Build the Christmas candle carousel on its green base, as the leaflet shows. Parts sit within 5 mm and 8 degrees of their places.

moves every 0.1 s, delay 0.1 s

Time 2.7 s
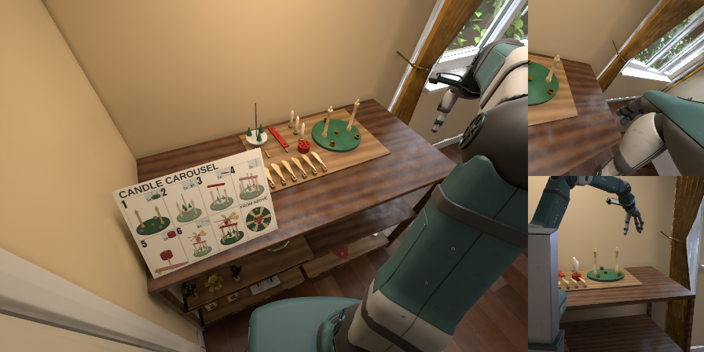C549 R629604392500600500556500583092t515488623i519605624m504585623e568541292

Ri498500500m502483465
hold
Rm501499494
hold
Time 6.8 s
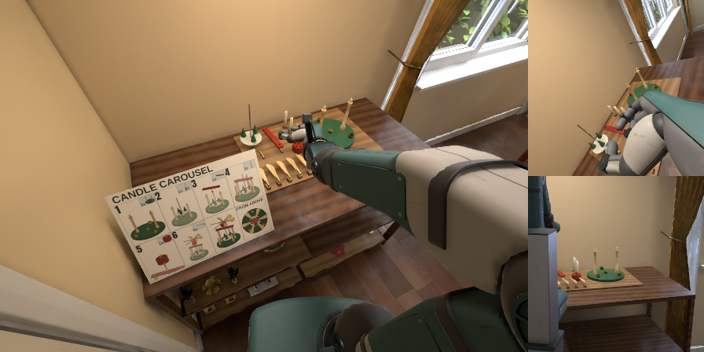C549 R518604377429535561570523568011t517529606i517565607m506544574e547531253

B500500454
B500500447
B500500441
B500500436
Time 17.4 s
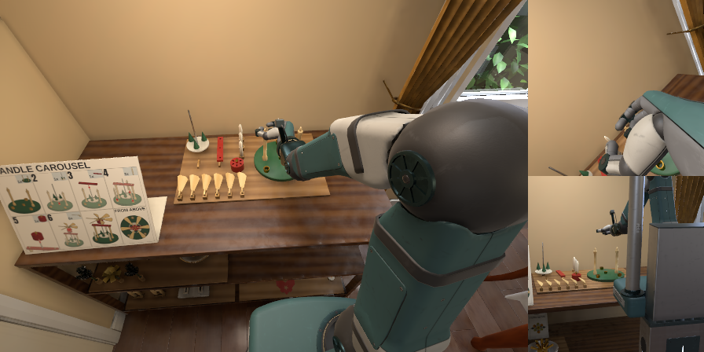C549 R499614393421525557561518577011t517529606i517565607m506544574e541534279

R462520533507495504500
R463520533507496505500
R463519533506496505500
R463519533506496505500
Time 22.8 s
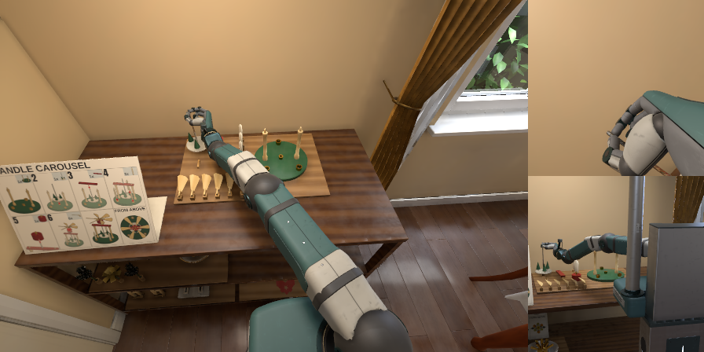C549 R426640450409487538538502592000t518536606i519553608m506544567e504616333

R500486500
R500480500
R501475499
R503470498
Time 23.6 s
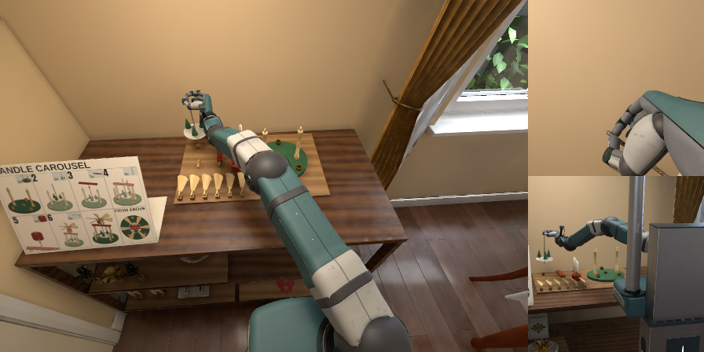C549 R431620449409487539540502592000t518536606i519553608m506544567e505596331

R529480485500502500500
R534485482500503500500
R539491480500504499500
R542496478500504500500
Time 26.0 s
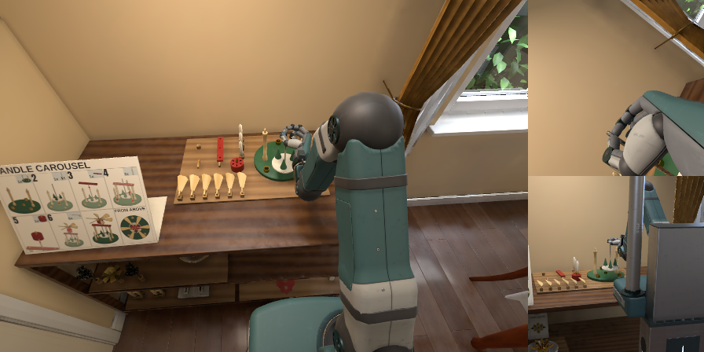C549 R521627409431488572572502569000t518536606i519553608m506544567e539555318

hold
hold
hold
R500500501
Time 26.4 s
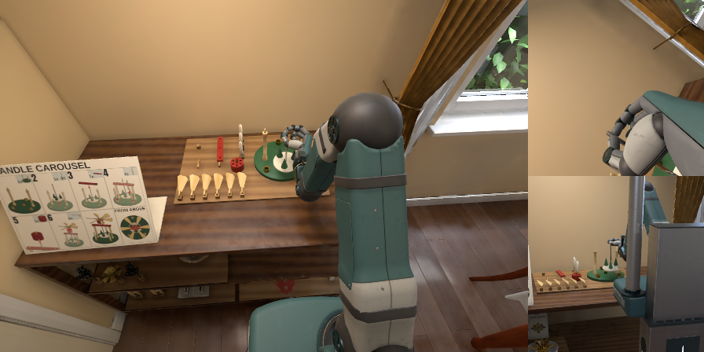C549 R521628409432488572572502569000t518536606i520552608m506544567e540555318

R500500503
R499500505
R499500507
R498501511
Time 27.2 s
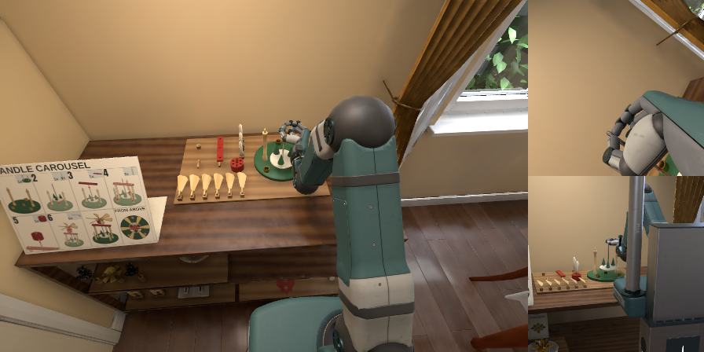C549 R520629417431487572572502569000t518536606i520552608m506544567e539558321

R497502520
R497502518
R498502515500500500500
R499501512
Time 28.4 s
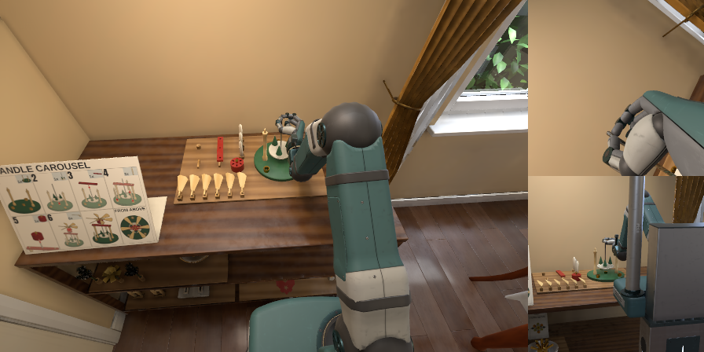C549 R518630429431487571572502570000t518536606i520552608m506544567e538564326

hold
hold
hold
R501500500
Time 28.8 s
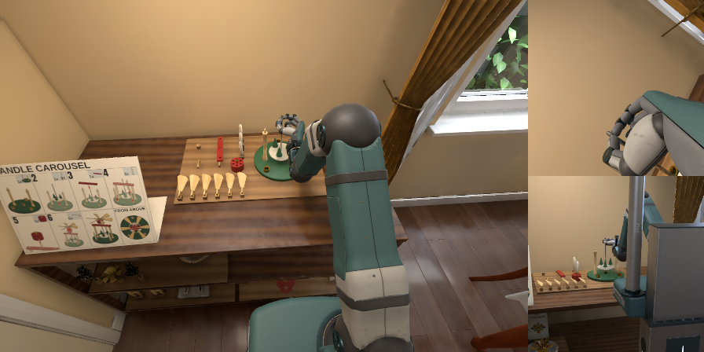C549 R518631429431487571572502570000t518536606i520552608m506544567e538565327

R501501501
R501502501
R501504501
R501506501
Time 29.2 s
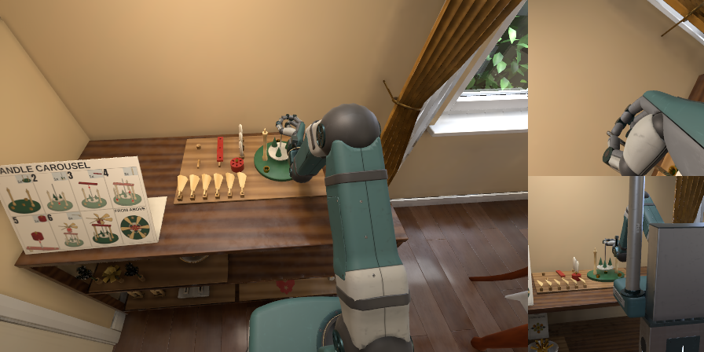C549 R518632430431487571572502570000t518536606i520552608m506544567e538565327

R502507501
R503506501
R503505501500501500500
R503504501
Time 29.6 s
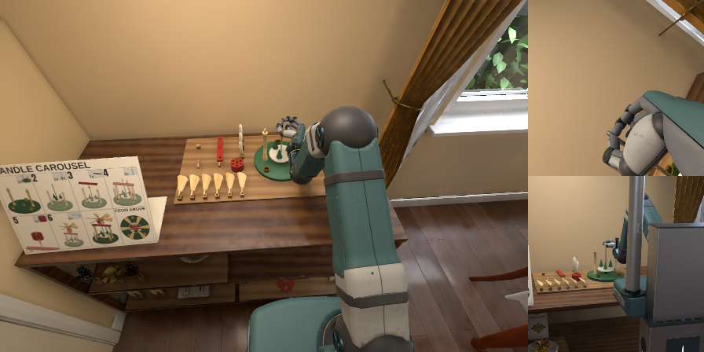C549 R519635430432487572572502569000t518536606i520552608m506544567e538567329

R503503501
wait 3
R500501500i500499499
Rt499500500i500499500
Rt500498500i500502500
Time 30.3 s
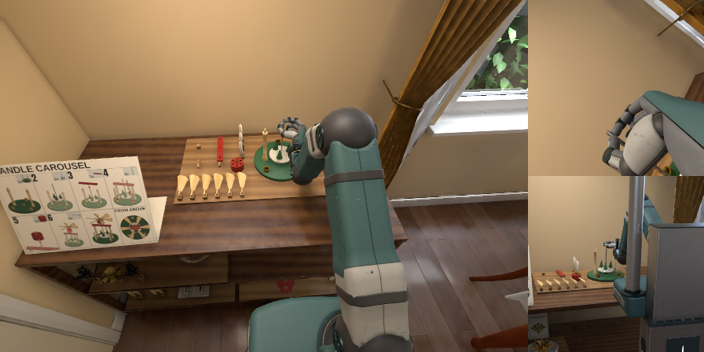C549 R520636430432487572573502569000t518536606i519553608m506544567e539569330

Rt500495500i500504500
R500500500t500493500i499510500m500500502
Rt500495501m500500505
Rt500499500m500500506
Rt500501500i499502500
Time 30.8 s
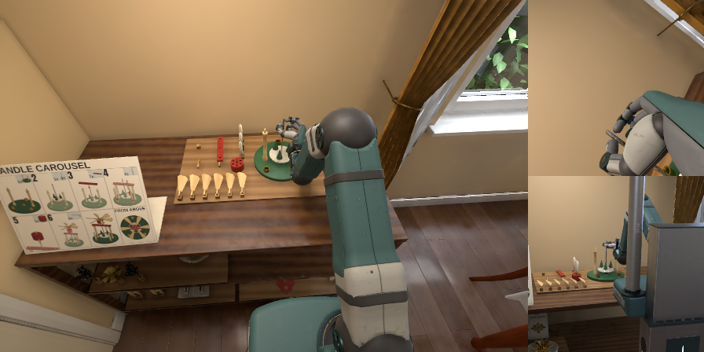C549 R520636430432487572573502569008t517530606i519561608m506544569e539569330

R501500499m500500503
R503499497
R506499493500501500500
R510498489500501500500
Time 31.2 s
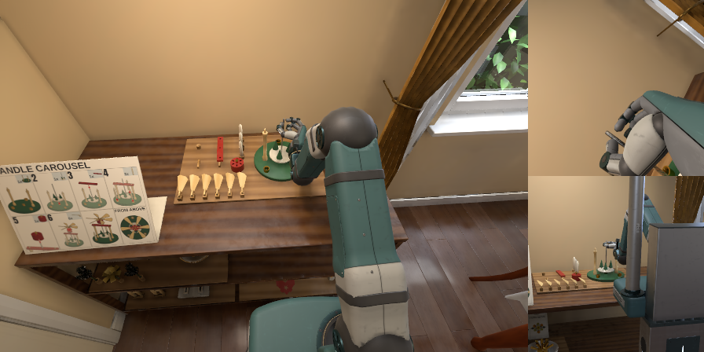C549 R520636430432487572573502569008t518531606i518563608m506543574e539568329

R512497487500502500500
R512497486500502500500
R511498488
R508498492500501500500
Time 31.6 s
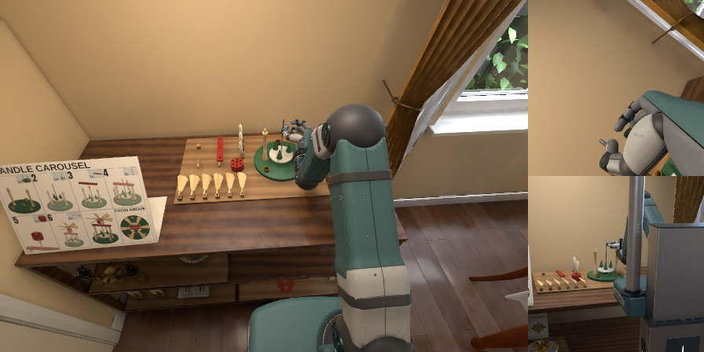C549 R525635425434487574574502567008t518531606i518563608m506543574e541565327

R504498496
hold
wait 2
Rt500499501i499501502
Rt501493509i498509511
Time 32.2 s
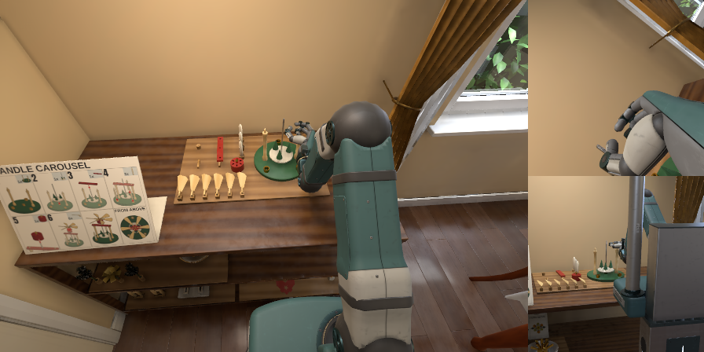C549 R527634422435487575575502566008t518531606i518563608m506543574e542564326

Rt501478517i497525517
Rt500465516i497534513
Rt498468508i500527504
Rt497479499
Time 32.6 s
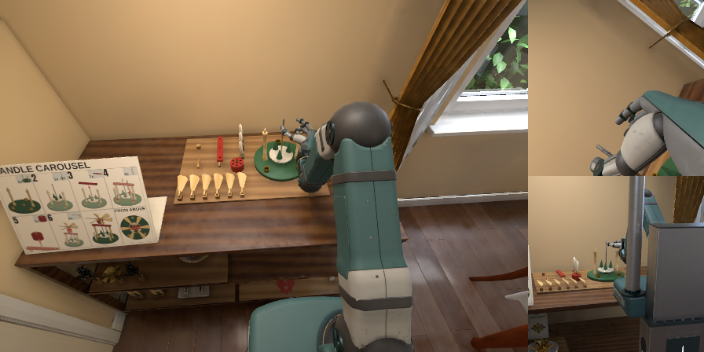C549 R527634422435487575575502566052t518503625i514595626m506544574e542564326

Rt497490497i501507498
hold
hold
Rt500499500
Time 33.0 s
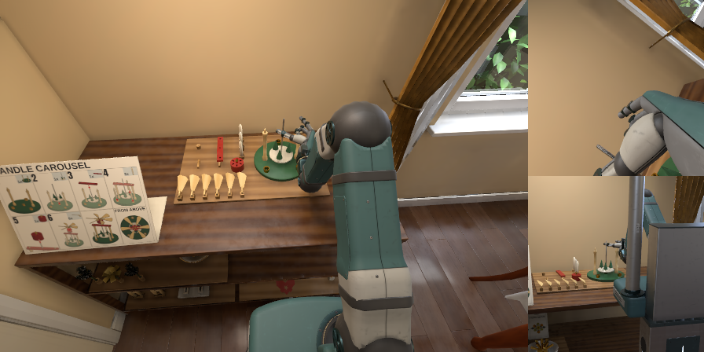C549 R527634422435487575575502566073t515487623i515605624m506544574e542564326

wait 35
Rt500503501i500498501
R498499501500500498500t500517502i500482502
R496498501499500496500i500483502
R492495501499499491500t500513500i500488500
R488492502498499487500t500509499i500491499
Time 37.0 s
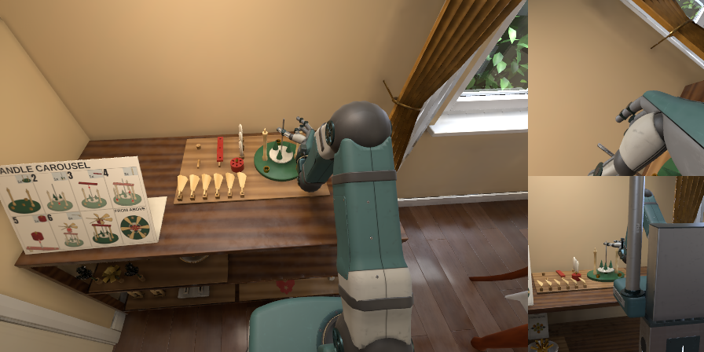C549 R526634423434490575575500566052t515501625i515590626m506544574e542563326

R485491503497499484500t500511500i500490500
R484490503497498483500t500504500i500498500
R483490503498498482500t500507500i500496500m500500498
R482490504498497482500t500503500i500496500m500500501
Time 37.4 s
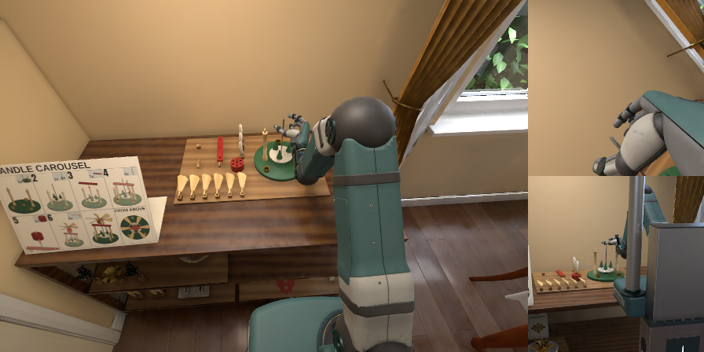C549 R520631424433507574572486568036t515512624i515581626m506544574e540558321

R482492504498497482500t500503500m500500501
R482494503498497482500t500499500i500499500m500500501
R482496503498496482500t501505500i501495500m500500498
R482498504498496482500t500502500i500499500m499500500
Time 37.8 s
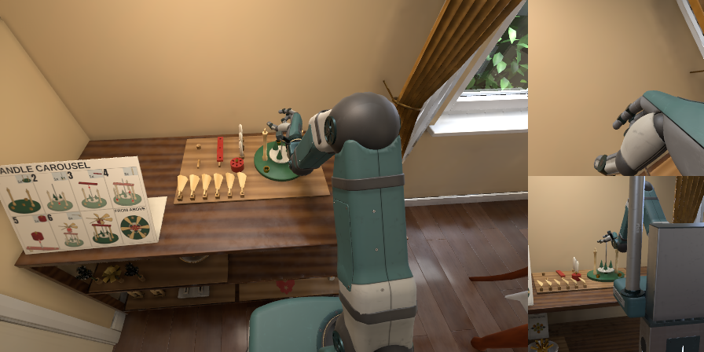C549 R513628425434528570563469571031t515514624i515577625m506544574e538554317

R482500504499496482500t500504500i500496500m500500499
R482502503499496482500t500499500i500502500m500500501
R482505503499495482500i500502500
R482507503499495483500t500499500
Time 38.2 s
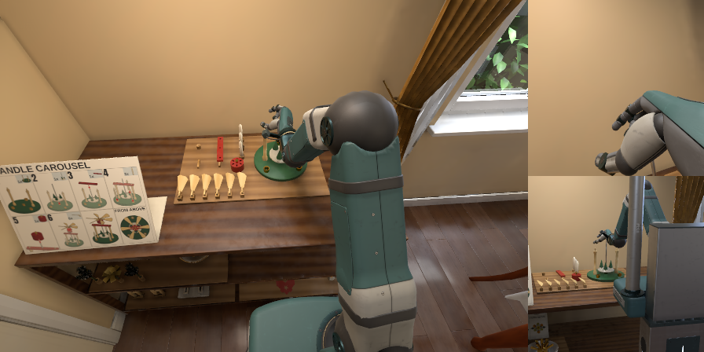C549 R505629427441546566548455575027t515517624i515575626m506543573e536553315

R482510504499495483500
R482511504500494482500
R482512503500494482500
R482513503500494483500
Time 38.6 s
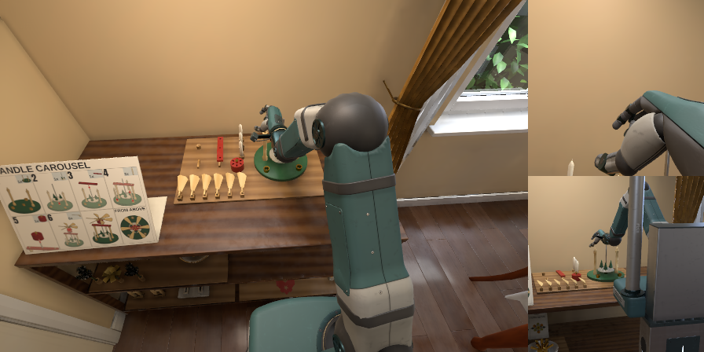C549 R498634428450562561528445578029t515516624i515577626m506544574e533554316

R482512503500494483500
R482512503500493483500
R482513503501493483500
R482513503501493484500
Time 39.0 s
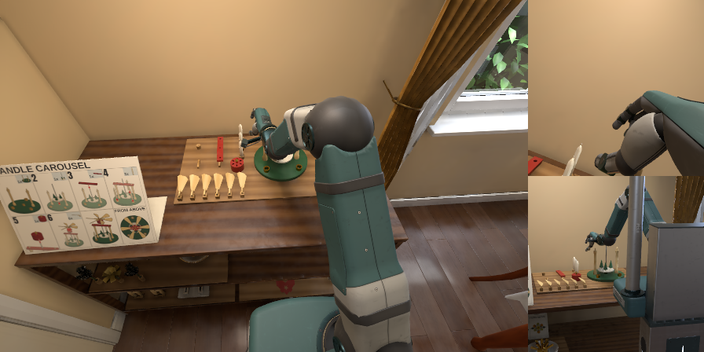C549 R491640430463573557505440580029t515516624i515577626m506544574e530557318

R482513503501493484500
R482513503501492484500
R481513503501492483500
R482513503501492484500
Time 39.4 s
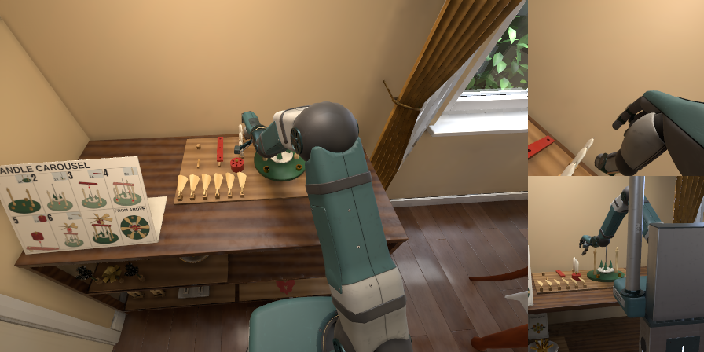C549 R484646431476580555481441578029t515516624i515577626m506544574e526561320

R482512503502492484500
R482513502502491484500
R482513502502491484500
R482513503502491485500
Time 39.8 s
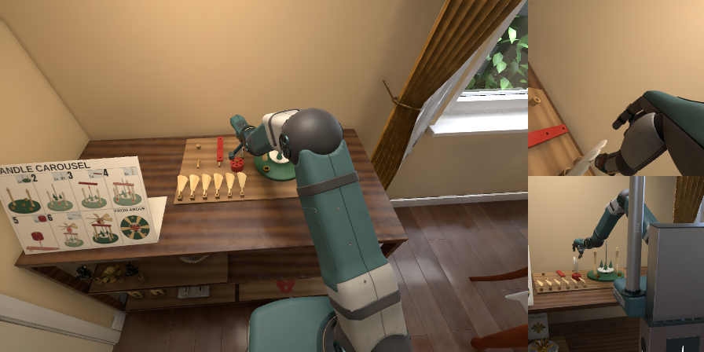C549 R476652432489583555457446573029t515516624i515577626m506544574e522565323

R482513503502491485500
R483514502503491484500
R483514502503490484500
R482513502502490485500
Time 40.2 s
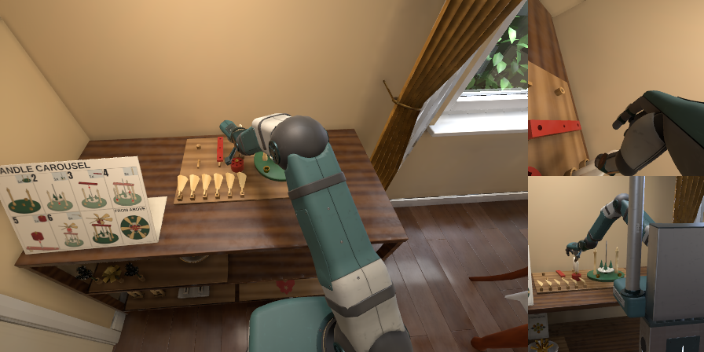C549 R469658434502582557436457564029t515516624i515577626m506544574e517570325

R482514502502490486500
R482514502503490486500
R483513502503490485500
R483514502503490485500
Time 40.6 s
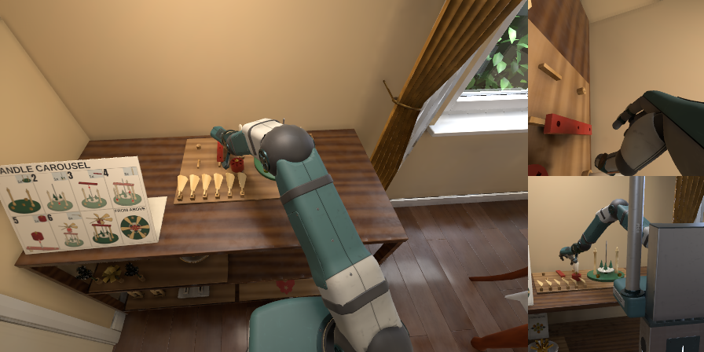C549 R462664435511578561419471552029t515516624i515577626m506544574e513577327

R483514502503489486500
R483514502504489486500
R485512501503490487500
R487511501503492489500
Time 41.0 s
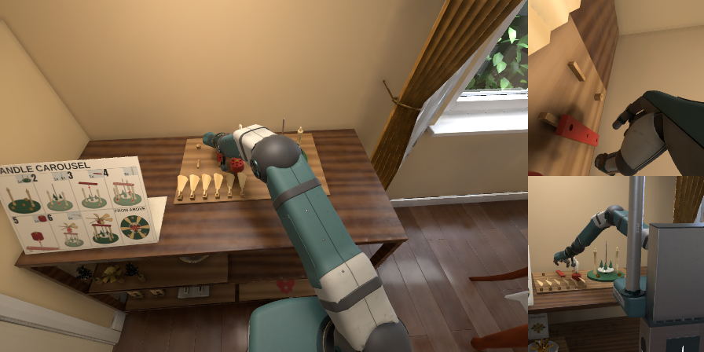C549 R455670437518572568408489537029t515516624i515577626m506544574e509584329

R490508501502494493500
R494504500501496496500
R497501500501498498500
hold
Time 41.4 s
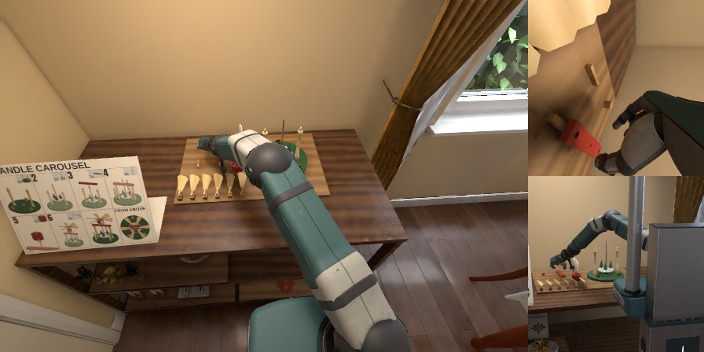C549 R451673437520567571404500527029t515516624i515577626m506544574e506589329

hold
hold
R501503502
R502507505500501500500
R503513510
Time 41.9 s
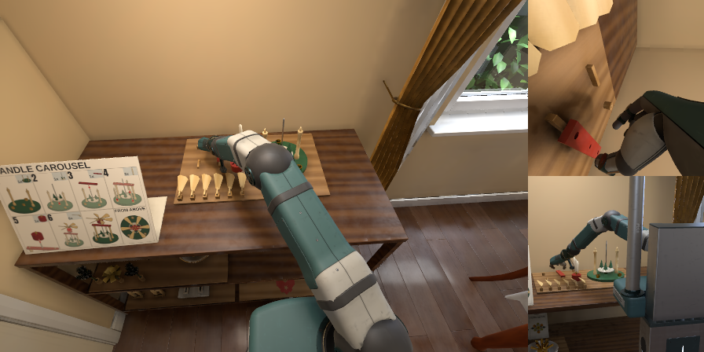C549 R451674438520567572404500527029t515516624i515577626m506544574e506590330

R504518513500502500500
R504518513
R504515511500501500500
R503510508500501500500
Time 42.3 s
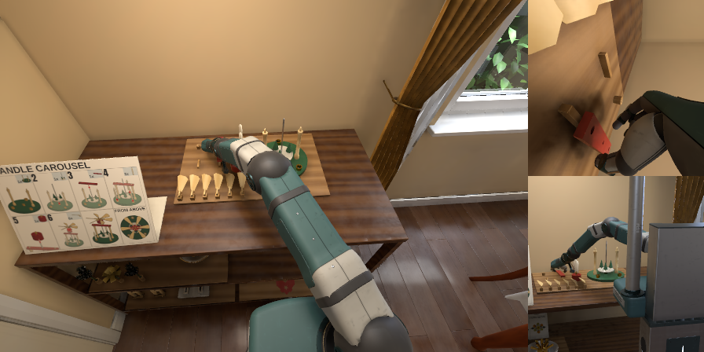C549 R452681442521567571404500529029t515516624i515577626m506544574e506598332

R502506506
R501503503
hold
hold
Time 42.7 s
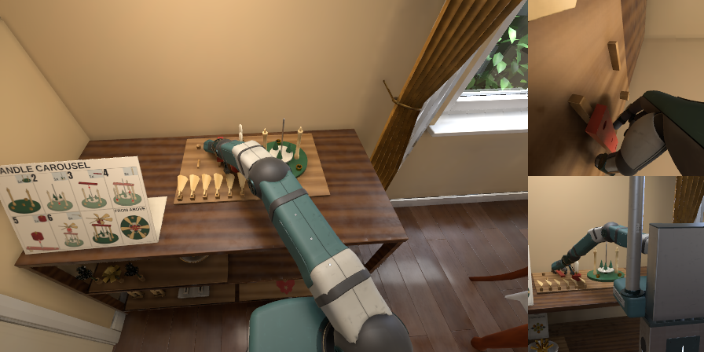C549 R453684445522567571404500530029t515516624i515577626m506544574e507603334

Rt500505500i500495500
hold
Rt500505500i500495500
Rt500505500i500495500
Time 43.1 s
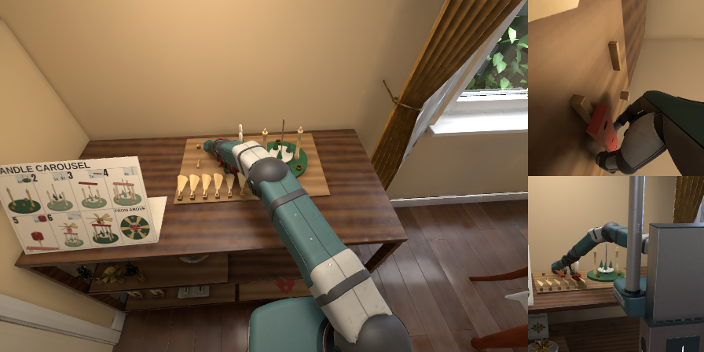C549 R453684445522567571404500530023t515520625i515573626m506544574e507603334

Rt500504500i500495500
Rt500504500i500495500
Rt500505500i500494500
Rt500505500i500494500
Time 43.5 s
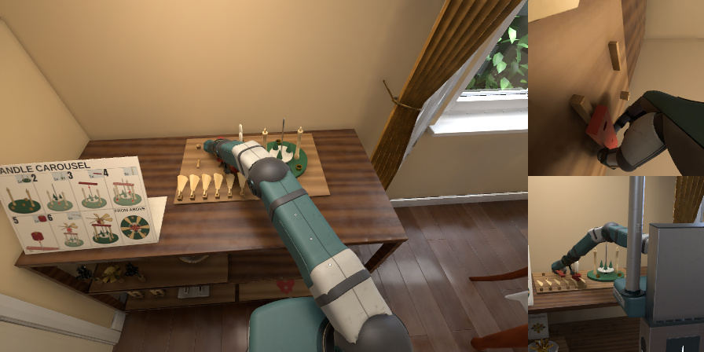C549 R453684445522567571404500530016t515525625i516568626m506544574e507603334

Rt500503499i500496499
Rt501508498i501492497m500500498
Rt501513497i502488496m500500497
Rt501512497i502489497m500500497
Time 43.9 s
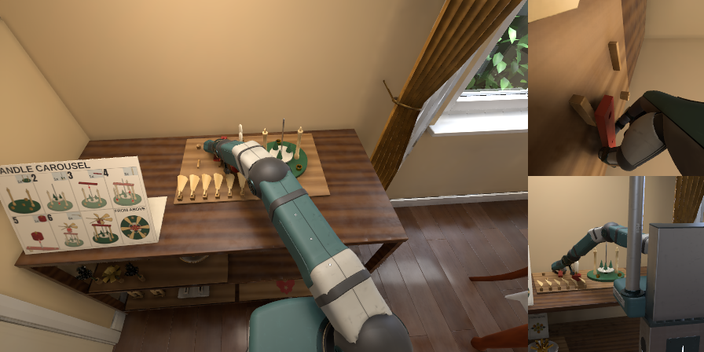C549 R453684445522567571404500530013t516527624i516564625m506544573e507603334

Rt500513497i501488497m500500497
Rm500500497
Rt501512497m500500497
Rm500500497
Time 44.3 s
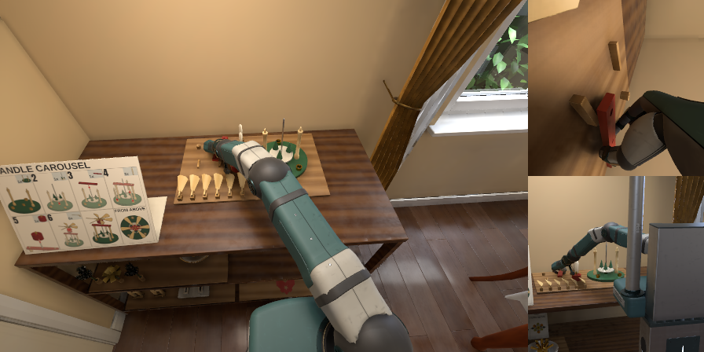C549 R453684445522567571404500530011t515528624i515564625m506544569e507603334

hold
R500499500m500500497
R500496501
R500491500m500500497
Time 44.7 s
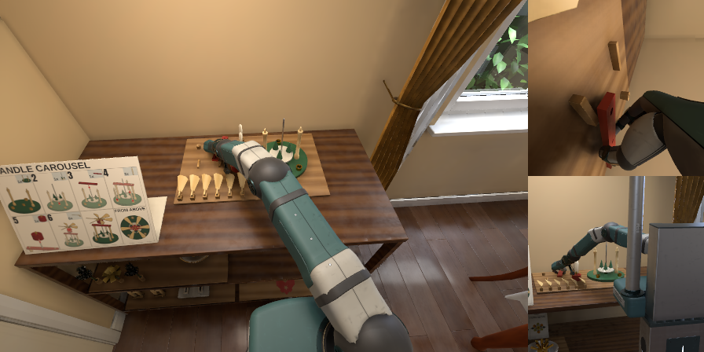C549 R453684445522567571404500530011t516528624i515564625m506544566e507603334

R500482500
R500474500
R500465500t500512497m500501499
R501458500
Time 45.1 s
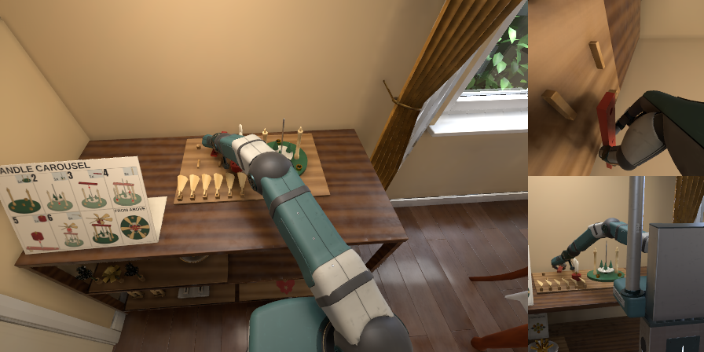C549 R453675445522567571404500530011t516528624i515564625m506544564e507598333

R505455499
R509453498500501500500
R518454496500502500500
R526457494500503500500
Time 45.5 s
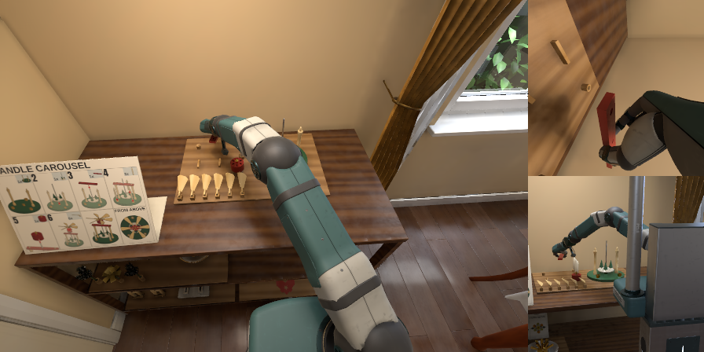C549 R456655444523567571405500530012t515528624i515564625m506545563e509585329

R531461493499504500500
R534463492499504500500
R536465492500504500500
R537466492500504500500
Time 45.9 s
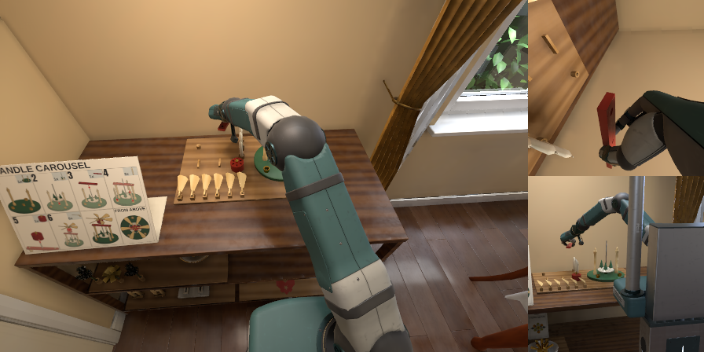C549 R469638441526567570407500535012t515528624i515564625m506545563e516569323

R539471492499505500500
R540476491499505500500
R542482491499505500500
R543487491500506500500
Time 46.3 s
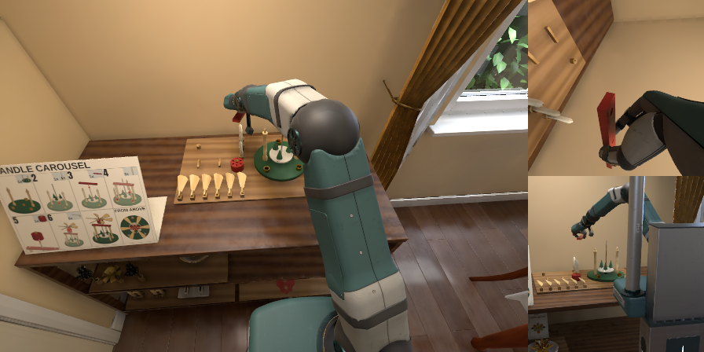C549 R486626437531567568409500542012t515528624i515564625m506545563e525556316

R543493491500506500500
R543497491499506499500
R542500491499506499500
R541501491500506500500
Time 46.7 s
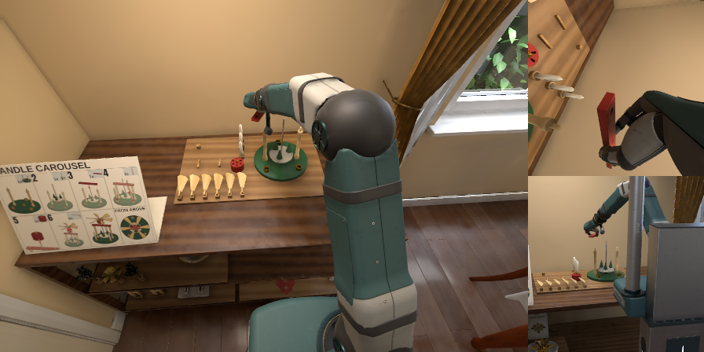C549 R504624432537567564413500550012t515528624i515564625m506545563e532549310

R536501492500506500500
R530501494500505500500
R521500496
R514500498500502499500
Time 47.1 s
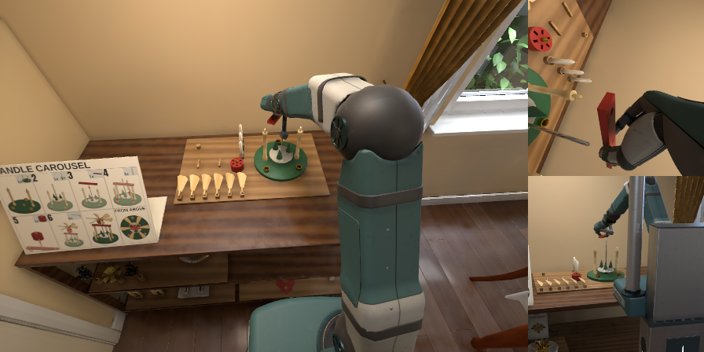C549 R518624429541567562417499556012t515528624i515564625m506545563e537546306

R507500499
hold
hold
hold
R500503500501500499500
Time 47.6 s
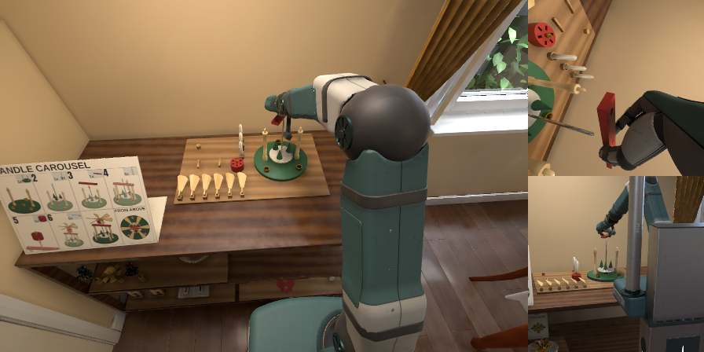C549 R520624429543567561418500557012t515528624i515564625m506545563e538545305

R500507499502499498500
R499511498503498498500
R499513498504498497500
R499511498
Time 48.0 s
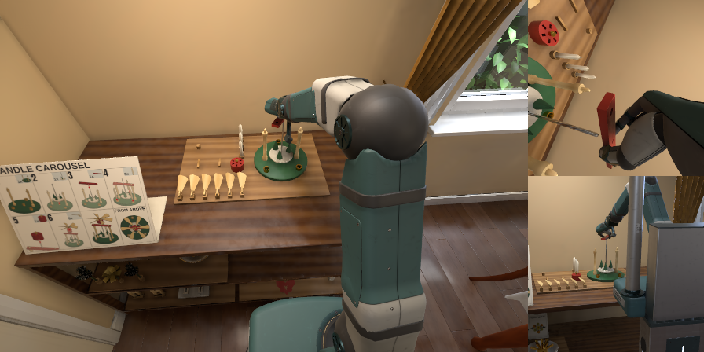C549 R520627428543564564417500556012t515528624i515564625m506545563e537546306

R500510499
R500508500501500500500
R500509500500500500500
R500511500
